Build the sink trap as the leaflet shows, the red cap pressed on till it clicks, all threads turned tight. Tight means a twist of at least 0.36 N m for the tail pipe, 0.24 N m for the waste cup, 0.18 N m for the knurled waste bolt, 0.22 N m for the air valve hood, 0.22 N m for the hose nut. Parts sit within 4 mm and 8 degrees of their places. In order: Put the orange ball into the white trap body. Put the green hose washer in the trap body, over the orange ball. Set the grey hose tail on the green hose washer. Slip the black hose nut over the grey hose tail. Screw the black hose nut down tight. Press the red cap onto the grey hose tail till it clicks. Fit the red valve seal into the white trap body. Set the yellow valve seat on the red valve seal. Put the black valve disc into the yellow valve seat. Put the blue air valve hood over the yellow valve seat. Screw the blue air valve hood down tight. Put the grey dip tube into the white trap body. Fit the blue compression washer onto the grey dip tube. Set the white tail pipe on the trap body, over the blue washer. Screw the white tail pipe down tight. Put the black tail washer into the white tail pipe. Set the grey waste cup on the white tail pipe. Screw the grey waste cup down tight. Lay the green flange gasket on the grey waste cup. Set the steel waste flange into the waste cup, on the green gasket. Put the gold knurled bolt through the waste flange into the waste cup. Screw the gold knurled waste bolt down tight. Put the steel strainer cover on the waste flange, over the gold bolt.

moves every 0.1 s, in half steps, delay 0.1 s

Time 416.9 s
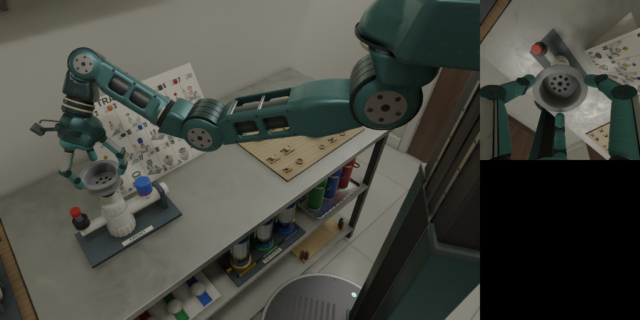C542 R412634391500600500541500591090t500447652i546527652m454527653e479602391

R500498500497466501500
hold
hold
R500502500
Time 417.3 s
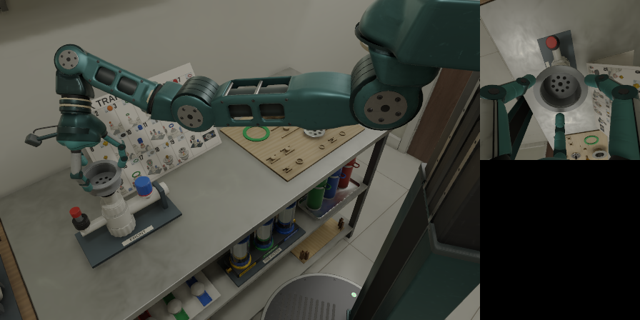C542 R412634391500600499508501600090t500447652i546527652m454527653e476591392

R500514500503502499500
R500524500503508499500
R500518500502540501500
R500514500500574500500
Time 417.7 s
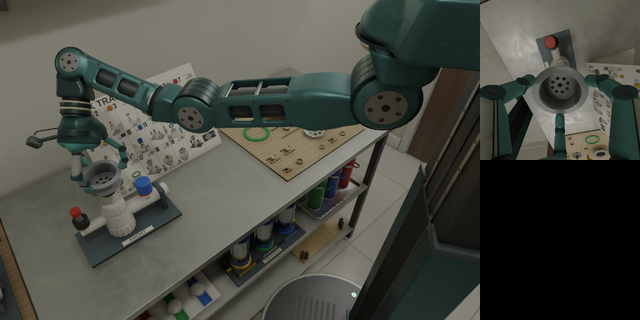C542 R412636391500600500511500599091t500447652i547527652m453527652e476593392

R500514500500598500500
R500512500501612498500m502499500
R501510498500620500500
R501504498499622502500i498499501m504498500
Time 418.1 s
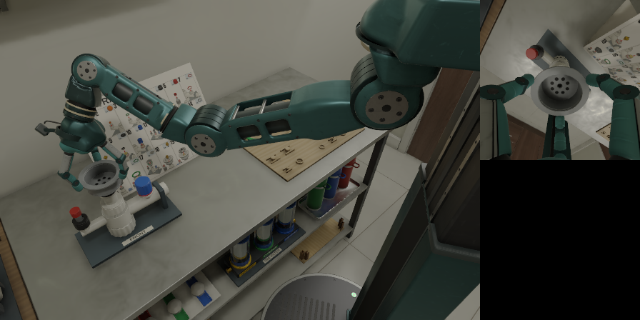C542 R412637391501600501569499572095t500445652i548528652m451528652e481609389

R501496498499594502500t500502500
R499482497500548500500i497498501
R498480499502488501500t500503500m504498500
R500486500502428501500i496497500
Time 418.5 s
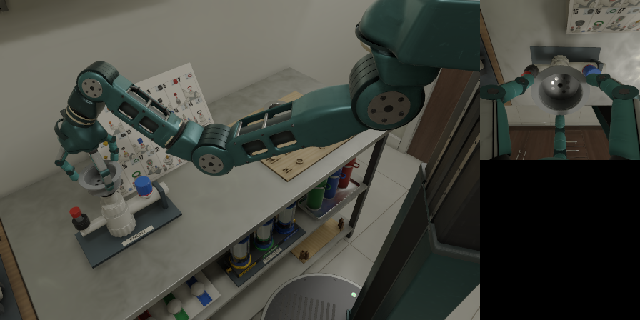C542 R412636391501600499599499516094t500445652i549528653m453527652e483615384

R501496503500392500500t500501500i498499499m500500501
R499500502498380499500t500499500i500500499m498501500
R499500502498384499500i501501500
R498500499499390502500
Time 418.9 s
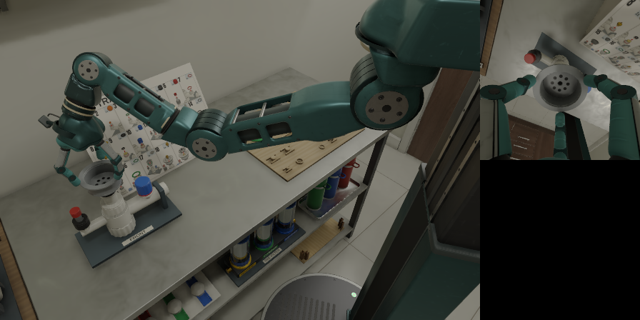C542 R412634391501600501567498574088t500447652i545526652m455526653e481607390

R498502499499408502500
R501514498498448499500
R500522500498494499500
R499518502500544500500
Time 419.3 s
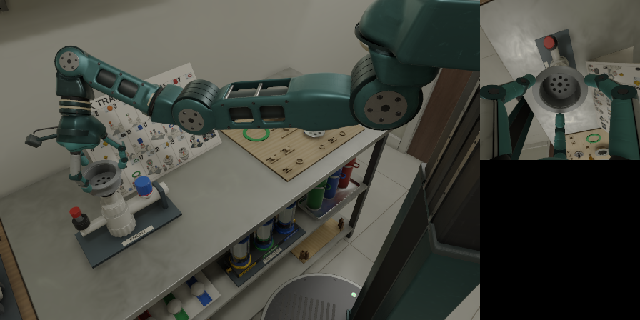C542 R412635391500600501510499599091t500446652i546527653m453527652e476593392

R499514502500580500500
R500514500500604500500
R500514500500616500500
R500514500500622500500t500501500m501500501
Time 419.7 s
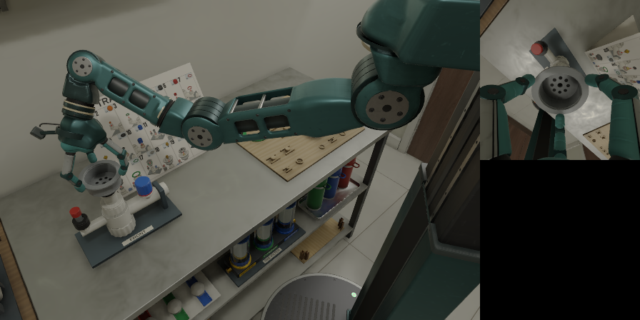C542 R412636391500600501555499583092t500446652i547527653m453527652e480605391

R501514498500622500500
R501504498499588502500i499499500
R501492498t500502500m502499501
R499488497500476500500m502499501
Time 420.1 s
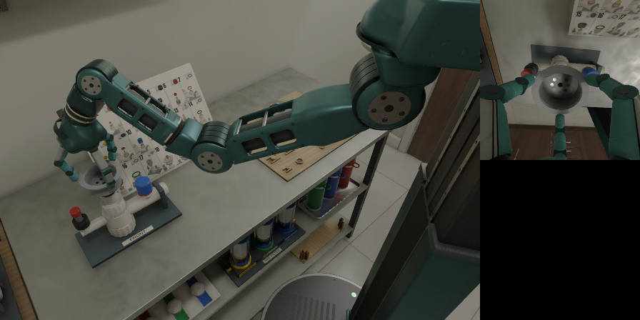C542 R412636391501600500598499520094t500445652i548528653m452527652e483614385

R500492500500420500500i498499500
R501496503499390502500
R499498502499382502500m499500499
R497498501499386502500t500499500
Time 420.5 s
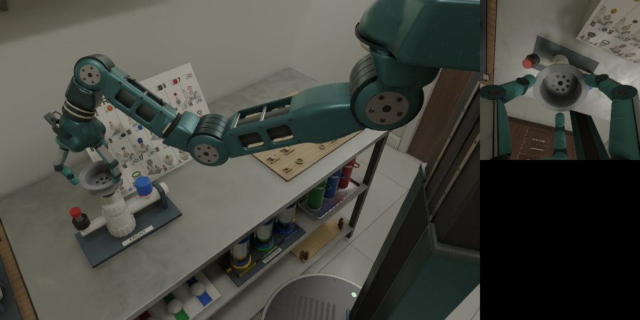C542 R413635391501600501579499561090t500447652i546527653m454526653e482610388

R497500501499392502500
R498506499498414499500
R501516498498456499500
R500520500500506500500
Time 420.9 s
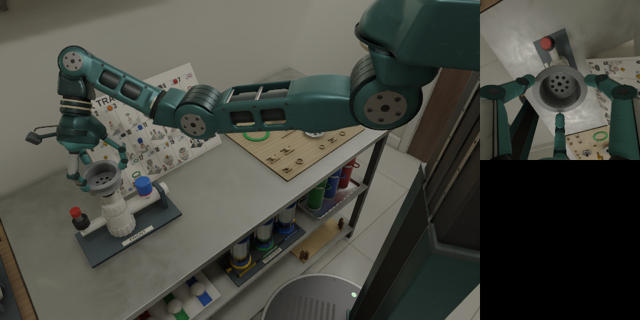C542 R412635391500600501515499599091t500446652i546527653m453527652e476594392

R500516500502554501500
R500512500500586500500m501499501
R500510500500606500500t500501500i499500500
R500506500500616500500
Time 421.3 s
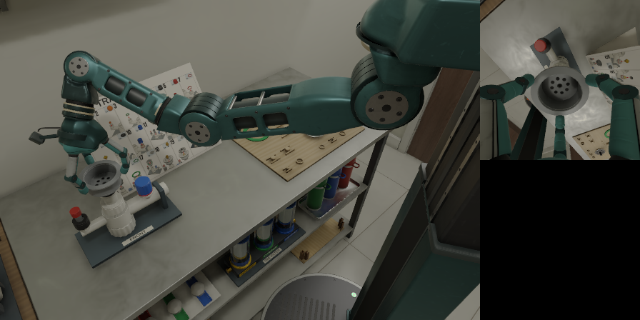C542 R412637391500600501542499591094t500445652i548527652m451528652e479603391

R501504498500622500500t500502500m503498500
R501500498499618502500i498499500m504498500
R499490497499578502500t500503500
R499480497501526503500
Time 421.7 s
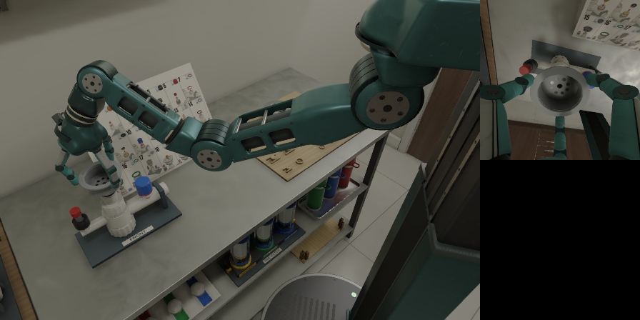C542 R413638391502600500596499529094t500445652i548528652m452528652e484614385

R498480499501462503500i497498500m504498500
R500490500500412500500m502499500
R501498503500386500500t500499500i499500500m499500500
R499500502500382500500i501500500
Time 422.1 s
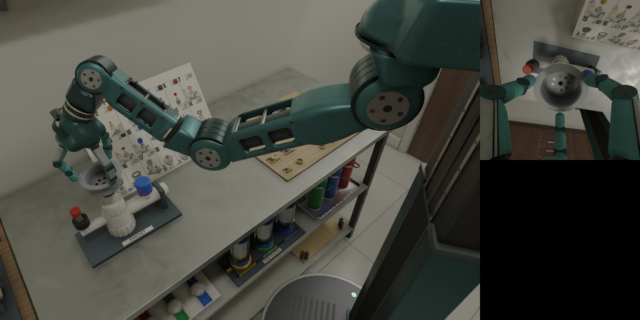C542 R412635390501600501589499546088t500447652i546526652m455526652e482611387

R497500501500386500500
R498500499498394499500
R501508498497422501500
R500520500497464501500
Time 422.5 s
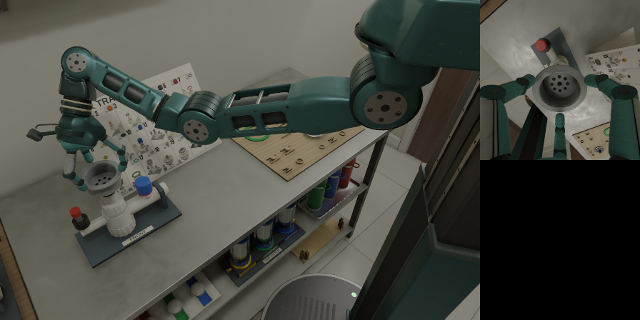C542 R412635391501600501525499597090t500447652i546527652m454526652e477597392

R499522502500516500500
R499516502501564498500
R500514500500592500500
R498512499500608500500
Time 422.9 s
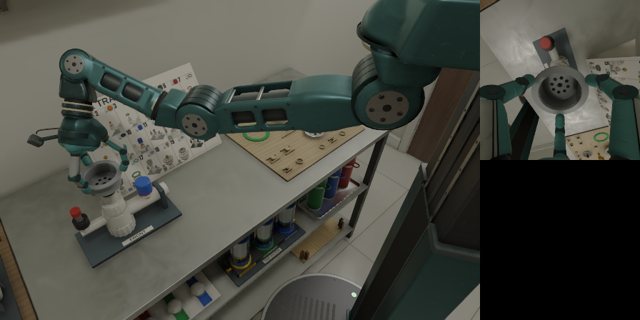C542 R412636391500600501529499596093t500445652i547527652m453527652e478598392

R501512498500618500500
R501508498500624500500t500502500
R499502497499612502500i498499500
R498500499501568503500t500503500i497498500m503498500
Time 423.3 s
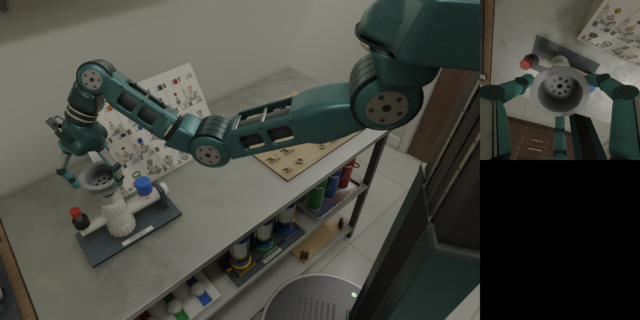C542 R412638391502600500590498544095t500445652i548528652m452528652e483613387

R498500499501526503500
Rt500503501
Ri496497501
Ri495497500m504498500
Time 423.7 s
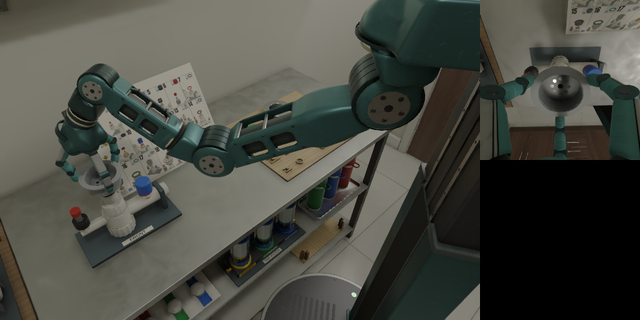C542 R412638391501600500599499515094t500446653i548528652m452528652e484616384

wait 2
R499502497i494497500m505497501
Rt500503499
Ri494496500
Ri493496500m505497500
hold
R498494499
R498482499500498500500i492495500
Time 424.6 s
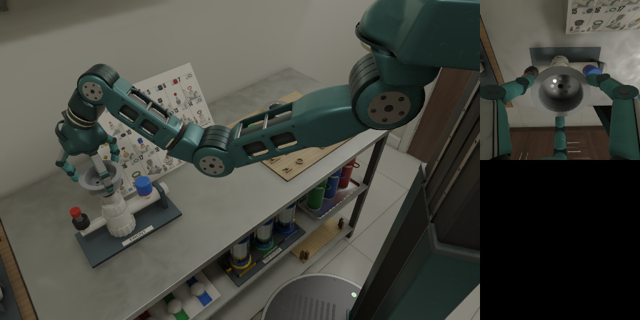C542 R412638391501600500599499515093t500446652i548528653m453527653e484616384

R498478499499468502500m505497499
R501484498499422502500t500504500m506497499
R502496501500390500500t500501500i494496499m503498499
R499500502500380500500t500498500i497498499m498501500
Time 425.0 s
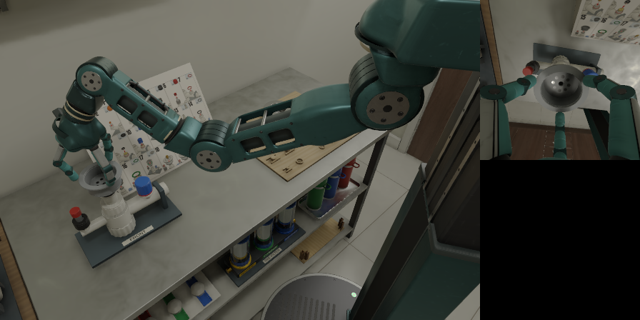C542 R412635390500600500591500541085t500449652i544525653m457525652e483612386

R497500501498386499500i500500499m496502500
R498500499498394499500i505503500
R498502499499412502500i506503501
R501514498499450502500
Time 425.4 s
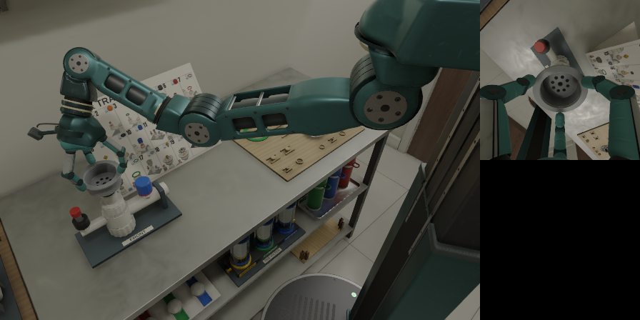C542 R412635391501600501531499595086t500447652i542524652m455526652e478598392

R500522500500494500500
R499520502500542500500
R499518502500578500500
R499518502498600499500m498501502
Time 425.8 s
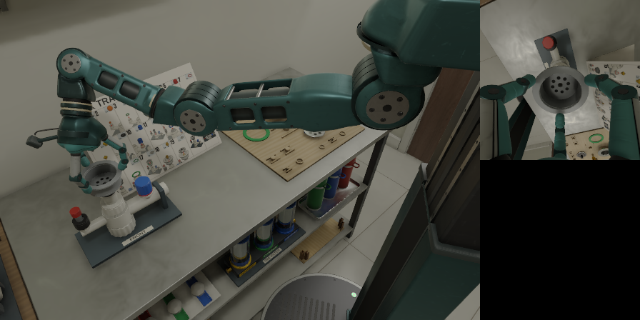C542 R412636390500600501521499598090t500447652i546527653m455526651e477596392

R498518499497612501500
R501518498499620502500
R501518498501622503500
R499510497501592503500m497502503
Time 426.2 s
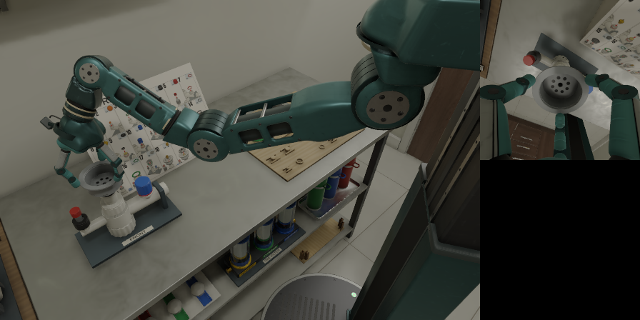C542 R412636391501600500584499555090t500446652i547527653m455526651e482611388

R499498497501544503500m496502503
R499494497501482503500
R500496500501426503500m497502500
R501496503501392503500m501500499
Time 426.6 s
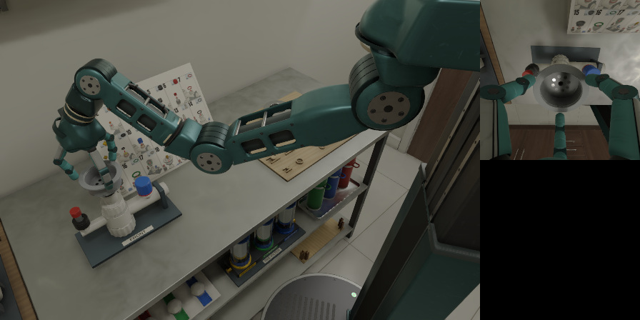C542 R412635390501600500597499525093t500446652i547527653m452528654e483614385

R501498503499382502500
R497498501497386501500m502499499
R496498501497394501500
R498502499499412502500
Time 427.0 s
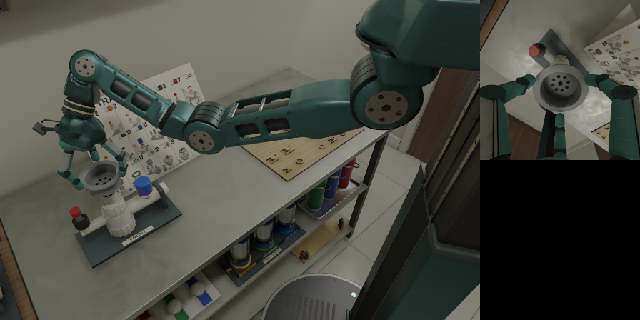C542 R412635391501600500548499588092t500446652i547527653m453527653e479603391

R501514498500450500500
R501522498500494500500
R500518500500544500500
R499514502500578500500
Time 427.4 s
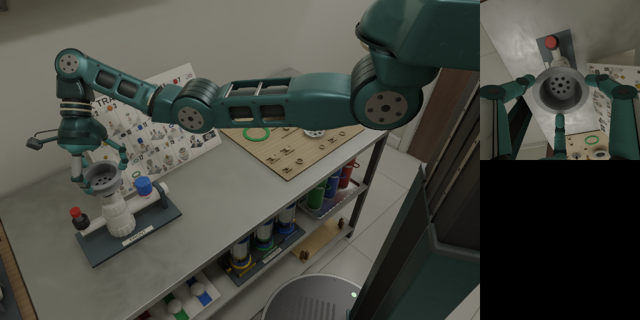C542 R412636390500600500511500599092t500446652i547527653m453527652e476593392

R497512501500600500500
R498506499500614500500
R501502498499620502500i497499500m503498500
R501502498501622503500m504498500
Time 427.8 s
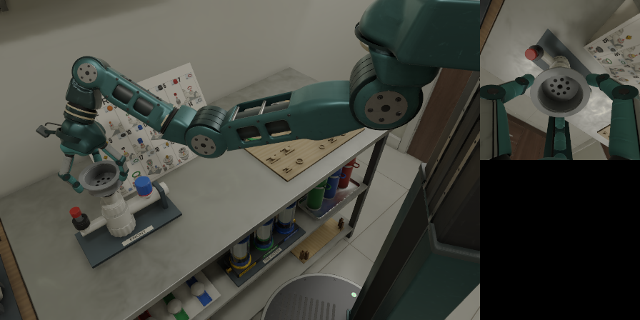C542 R412638391501600500570499571095t500445652i548528653m451528653e482609389

R499494497501592503500
R499480497499544502500i497498500m504498500
R499480497499482502500t500502501
R500488500500424500500i495497499
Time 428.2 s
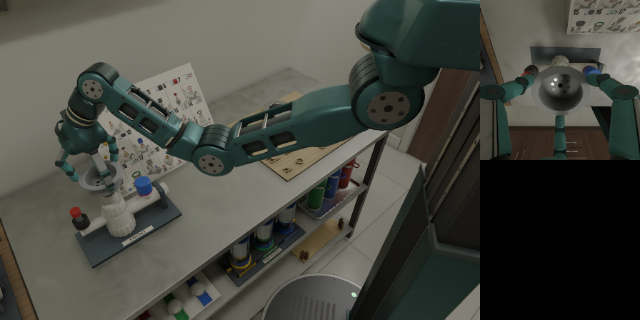C542 R412637391501600500599499517094t500445652i549528653m452527653e484615384

R499498502500392500500i499499500m500500499
R499498502500382500500t500500499i501500500m499501500
R497500501499386502500
R498500499499394502500
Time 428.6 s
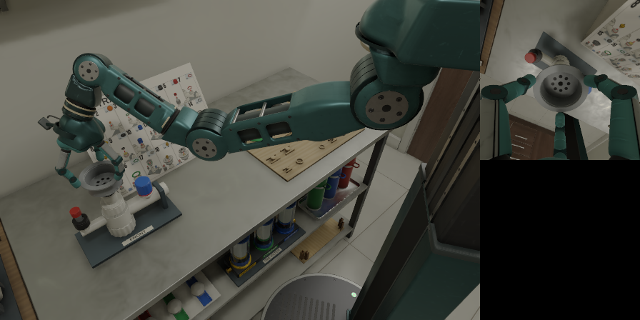C542 R412635391501600501565499576089t500447653i545526652m455526652e481607390

R500502500497412501500
R501514498498450499500
R500522500500494500500
R500518500500542500500
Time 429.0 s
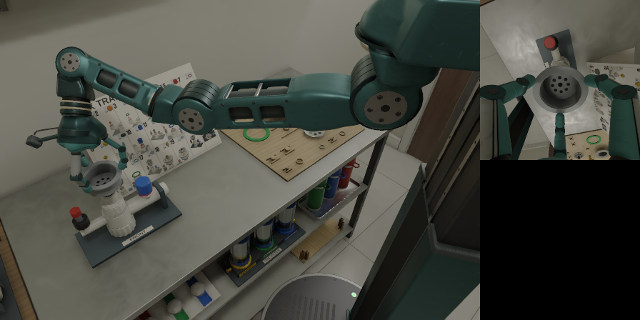C542 R412636390500600500510500600090t500447652i546527652m454527652e476593392

R500516500500578500500
R500516500500600500500
R498514499500614500500t500500501
R499510497498620499500
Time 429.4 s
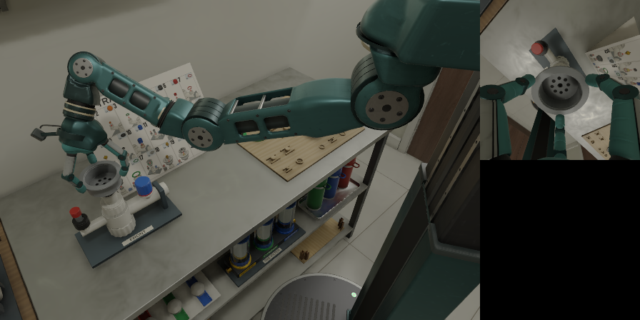C542 R412637391500600501553499585094t500446652i548528652m452528652e480605391

R499504497499622502500
R499494497499592502500m503498500
R499482497499546502500t500502500m504498501
R499480497501482503500i496498501
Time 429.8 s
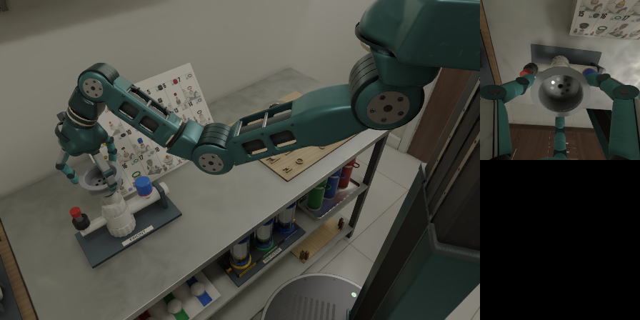C542 R412638391501600500598499521095t500445653i549528652m452528652e484615385

R500488500502424501500i496497500
R501498503500392500500i498499500m500500499
R499498502498382499500t500499500i501500500
R497498501499386502500
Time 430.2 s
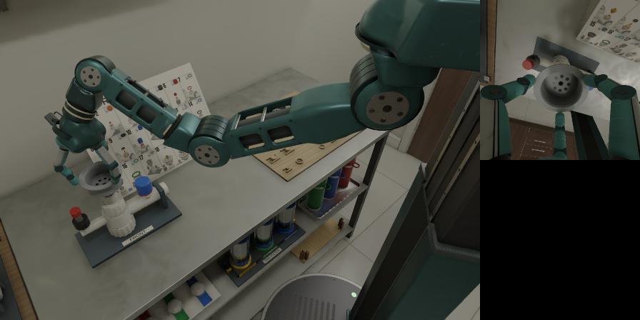C542 R412635390501600501580499560088t500447653i545526653m455526653e482610388

R498498499499392502500m499501500
R501500498498412499500
R501500498498450499500
R500500500
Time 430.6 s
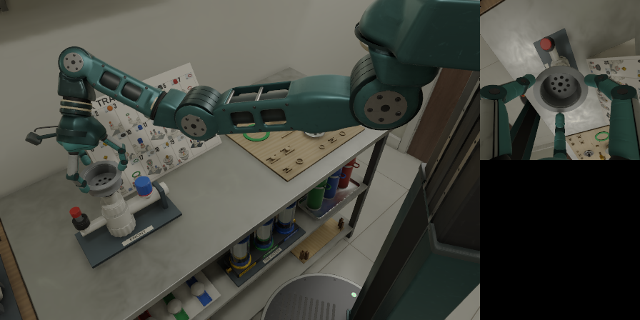C542 R412635390500600500516500599091t500446653i546527653m454527652e477594392

hold
hold
R500500500500500500500
R500502500
R500510500
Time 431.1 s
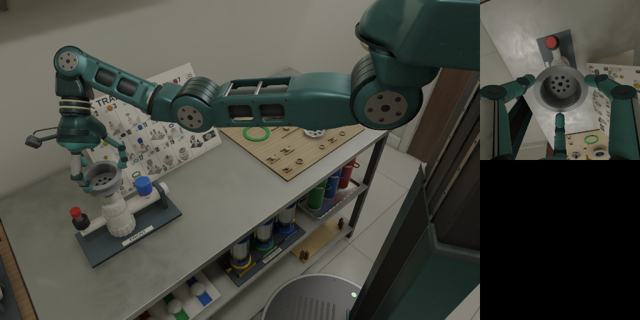C542 R412635390500600500509500600091t500446653i546527653m454527652e476592392

R500522500502502501500
R499520502502528501500
R499518502500566500500
R499518502498592499500
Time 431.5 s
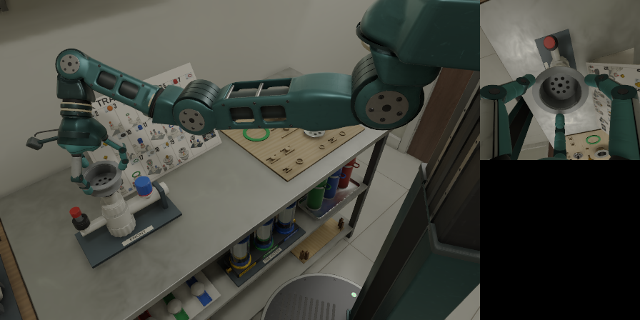C542 R412636390500600501516499599091t500446653i547527653m454527652e477595392

R500516500500610500500i500500499
R501516498499618502500m500500502
R501516498499620502500t500501500
R501512498499606502500t500502499i499499500
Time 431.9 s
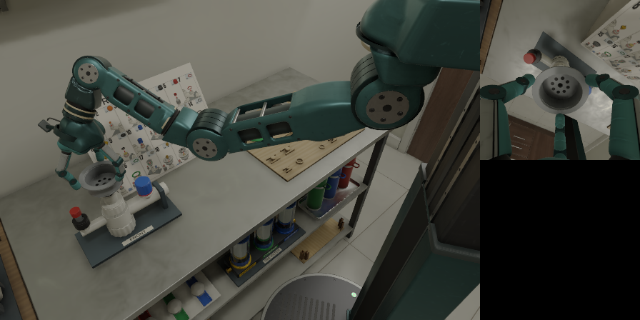C542 R412637391501600501579499561092t500445653i548527652m454527651e482610388

R501500498501562503500m499501502
R499492497501508503500i498499501
R500494500502446501500m498501501
R501496503502402501500t500499501
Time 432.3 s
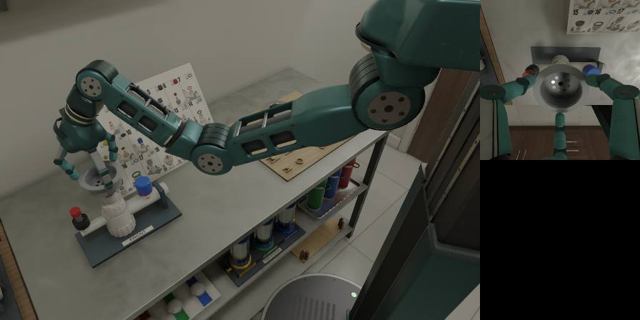C542 R412636390501600500598499520091t500447652i547527652m453527653e483614385

R501498503499384502500m500500499
R499498502499382502500
R498498499499388502500
R498500499500398500500
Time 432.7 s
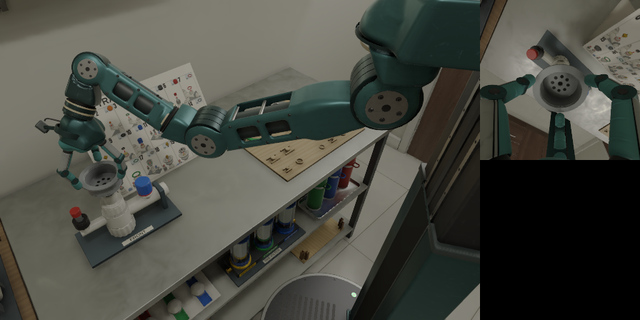C542 R412635391500600501555499583091t500446653i546527653m453527653e480605390

R498510499498434499500
R500520500498478499500
R500520500500530500500
R500514500500572500500m502499500
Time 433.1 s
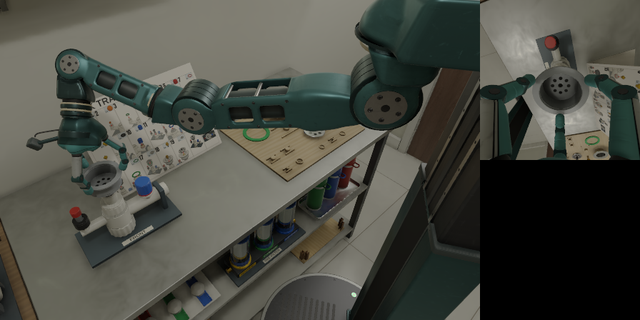C542 R412637390500600500510500600092t500446653i546527653m452528652e476593392

R500510500500598500500
R500506500500612500500
R501504498500620500500t500502499m504498500
R499504497500624500500
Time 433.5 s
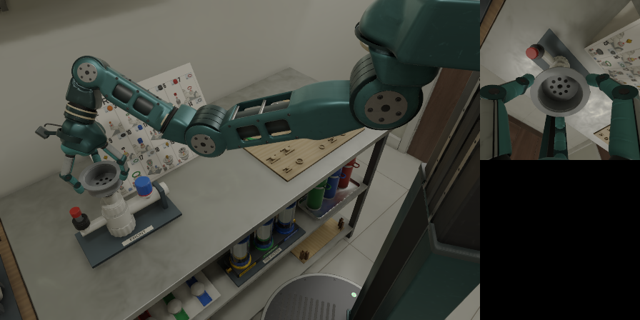C542 R412638391501600501567499575095t500445653i548528653m451528652e482609390

R499496497501600503500m504498500
R499484497501554503500i497498500
R499480497501496503500m505497500
R500484500499436502500t500502500
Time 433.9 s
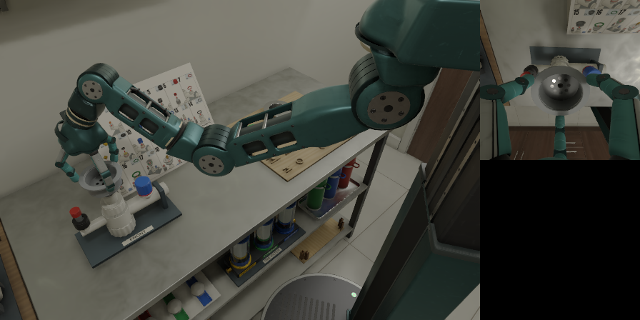C542 R412637391501600500599499517094t500445652i549528653m452528652e484615384

R501496503500396500500m501500500
R499500502500382500500t500500501i500500499m498501500
R497500501500384500500i501501499
R498498499497390501500t500499500i501501500
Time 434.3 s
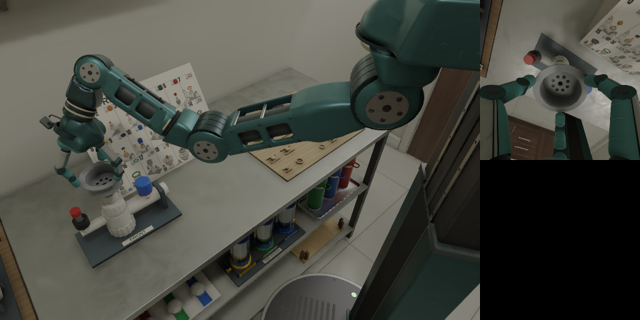C542 R412635391501600501569499573088t500447652i545526652m455526652e481608389

R498502499497404501500
R500514500500442500500
R500522500500488500500
R500518500500540500500
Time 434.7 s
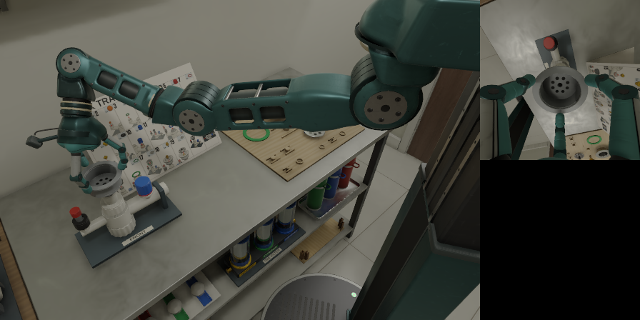C542 R412636391500600500510500600091t500446652i547527652m454526652e476593392

R500516500500578500500m499500501
R500516500500602500500
R500516500500616500500
R501514498499622502500m499501502
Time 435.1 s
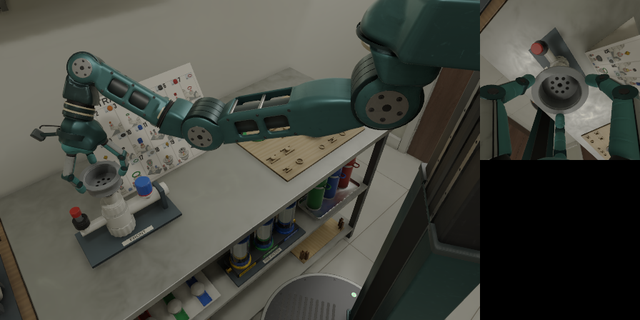C542 R412637391501600501553499585091t500446652i547527652m454526651e480605390

R499512497499622502500
R499498497499592504500t500502500i497499500
R499482497501546504500
R501480498501482503500i496498500m502499500
